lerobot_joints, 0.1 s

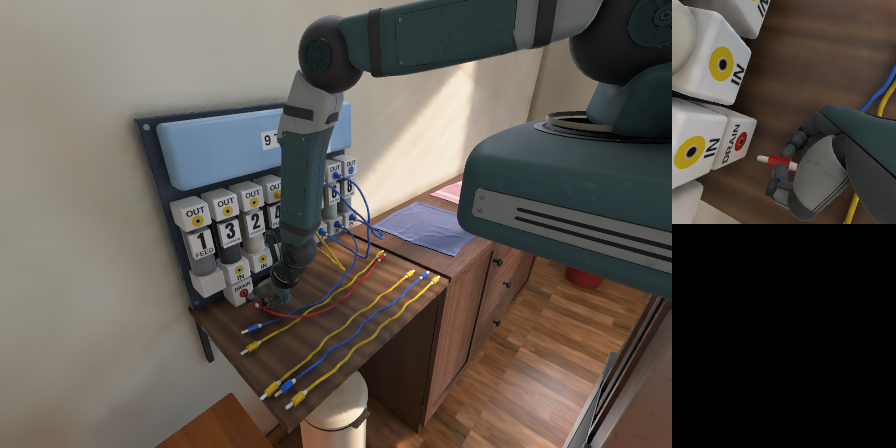R joints -20 87 85 -21 132, 591 214 30, 54 68 -50, 4 -62 -79, 2, tips 18 35 107, 18 59 109, 7 45 63. Torso joints 920. Camera 13 476 550, 64 -62 -45, -70 -71 -2
{"j1.pos": -20.5, "j2.pos": 86.9, "j3.pos": 84.8, "j4.pos": -20.7, "j5.pos": 132.3, "grip.pos": 2, "thumb_x.pos": 18.3, "thumb_y.pos": 35.2, "thumb_z.pos": 106.6, "index_x.pos": 18.1, "index_y.pos": 58.8, "index_z.pos": 108.8, "middle_x.pos": 6.7, "middle_y.pos": 45.3, "middle_z.pos": 63.2, "t1.pos": 919.9}

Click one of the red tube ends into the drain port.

{"j1.pos": -20.1, "j2.pos": 87.2, "j3.pos": 82.7, "j4.pos": -17.2, "j5.pos": 134.5, "grip.pos": 0, "thumb_x.pos": 21.6, "thumb_y.pos": 62.8, "thumb_z.pos": 85.2, "index_x.pos": 24.6, "index_y.pos": 31.1, "index_z.pos": 86.2, "middle_x.pos": 6.7, "middle_y.pos": 45.3, "middle_z.pos": 63.2, "t1.pos": 920.0}
